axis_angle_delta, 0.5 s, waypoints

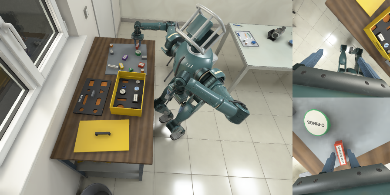R 120 -658 41, 0 0 -100, 68 -73 0, 37. L 348 231 323, 0 0 -100, 0 -100 0, 110. Base. Camera 772 586 1107, -31 -48 -82, -87 49 4

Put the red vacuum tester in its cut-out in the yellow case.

right position: 0.0 0.0 -0.4; rotation: -0.53 -0.63 0.57 0.6; gripper: 2.3
left position: 0.0 0.0 -0.1; rotation: 0.77 -0.63 -0.10 0.1
base: 0.0 0.0 0.0
